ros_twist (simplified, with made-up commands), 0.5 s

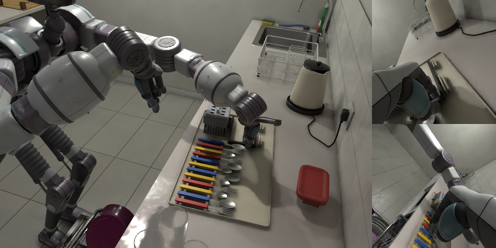R 671 -231 1174, 27 3 -96, -9 100 0, 0, tips 21 49 152, 25 65 155, 9 55 86. L 954 51 921, 0 0 -100, 9 -100 0, 6, tips 22 -44 152, 29 -71 154, 6 -71 154. Base. Camera 1009 -1040 1699, -23 80 -56, 94 32 7

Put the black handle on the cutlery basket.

right_twist: {linear: {x: 0.000, y: 0.000, z: 0.000}, angular: {x: 0.00, y: 0.00, z: 0.00}}
right_gripper: {position: 0.000}
right_thumb: {thumb_x: 0.000, thumb_y: 0.000, thumb_z: 0.000}
right_index: {index_x: 0.000, index_y: 0.000, index_z: 0.000}
right_middle: {middle_x: 0.000, middle_y: 0.000, middle_z: 0.000}
left_twist: {linear: {x: 0.030, y: 0.023, z: 0.189}, angular: {x: -0.30, y: -0.03, z: 0.00}}
left_gripper: {position: 0.000}
left_thumb: {thumb_x: 0.000, thumb_y: 0.000, thumb_z: 0.000}
left_index: {index_x: 0.000, index_y: 0.000, index_z: 0.000}
left_middle: {middle_x: 0.000, middle_y: 0.000, middle_z: 0.000}
cmd_vel: {linear: {x: 0.000, y: 0.000}, angular: {z: 0.000}}
